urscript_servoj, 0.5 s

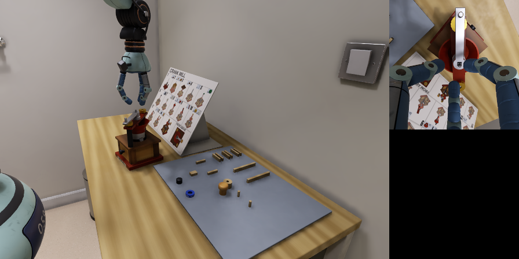R joints -32 20 107 -3 52 -79, 387 240 221, -4 -3 -100, -39 92 -1, 31, tips 0 -23 146, 20 12 146, -21 12 146. Torso joints 317. Base. Camera 210 -494 428, 43 81 -39, 89 -46 3
servoj([-0.5594, 0.3576, 1.8634, -0.0575, 0.9001, -1.3755])
rq_move(199)
set_thumb([0.000, -0.023, 0.146])
set_index([0.020, 0.012, 0.146])
set_middle([-0.021, 0.012, 0.146])
set_torso([0.317])
set_base([0.000, 0.000, 0.0000])

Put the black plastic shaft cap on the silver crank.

servoj([-0.3477, 0.4033, 1.9601, -0.0426, 0.7382, -1.5913])
rq_move(197)
set_thumb([0.000, -0.024, 0.146])
set_middle([-0.022, 0.013, 0.146])
set_base([0.000, 0.000, -0.0001])
